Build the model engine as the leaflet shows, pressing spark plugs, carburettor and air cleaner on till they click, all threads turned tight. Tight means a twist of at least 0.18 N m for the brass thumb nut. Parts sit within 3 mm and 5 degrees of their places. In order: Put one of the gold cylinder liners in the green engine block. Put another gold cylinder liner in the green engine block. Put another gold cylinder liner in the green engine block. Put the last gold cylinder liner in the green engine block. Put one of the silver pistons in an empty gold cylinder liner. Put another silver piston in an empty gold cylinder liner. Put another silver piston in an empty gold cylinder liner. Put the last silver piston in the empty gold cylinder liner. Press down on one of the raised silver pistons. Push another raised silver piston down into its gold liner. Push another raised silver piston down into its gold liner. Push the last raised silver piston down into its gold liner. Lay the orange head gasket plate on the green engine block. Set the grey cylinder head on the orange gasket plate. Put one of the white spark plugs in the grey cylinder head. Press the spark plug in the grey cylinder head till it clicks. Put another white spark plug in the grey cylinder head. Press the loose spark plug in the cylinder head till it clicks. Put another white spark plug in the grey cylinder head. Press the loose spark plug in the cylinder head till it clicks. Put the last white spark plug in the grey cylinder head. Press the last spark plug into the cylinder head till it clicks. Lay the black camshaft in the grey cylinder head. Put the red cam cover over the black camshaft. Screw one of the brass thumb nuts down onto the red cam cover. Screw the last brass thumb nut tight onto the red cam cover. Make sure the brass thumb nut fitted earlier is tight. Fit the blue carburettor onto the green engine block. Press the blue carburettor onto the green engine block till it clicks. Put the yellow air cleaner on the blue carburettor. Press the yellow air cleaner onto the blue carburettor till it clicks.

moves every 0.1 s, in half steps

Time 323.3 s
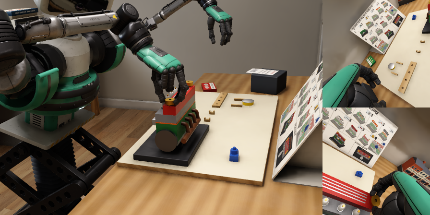C520 R502571461503600501587498451019t506530623i525561625m506568626r490543556l478542551e424523406 L553559599501600500438501578035t516478624i523428625m506428625r491460566l479461560e471553641

R498500499502492501500t501498500i500503500m500502500
R498500496499454504500t504491501i500511500m500508500r500499504l500498502
R498500496498414506500t506493502i500512500m500506500l501497503e451542472
R499500494499398504500t506494501i499509500m500503500r500498507l501498505
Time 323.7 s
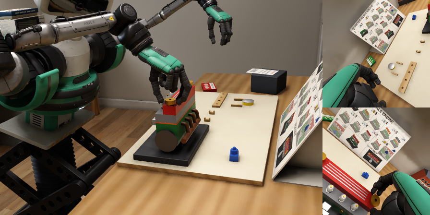C520 R502571461500600501596500472029t508526623i525567625m506573626r490542558l478541552e418528403 L553559599501600500438501578035t516478624i523428625m506428625r491460566l479461560e471553641

R499498494500396500500t505498501i499503500m500498500l500499503
R500500497501396498500i499499500r500500503l500500502
R501498498501398498500r500500502l500500502e502526494
R503498500503430497500t501500500r500500502
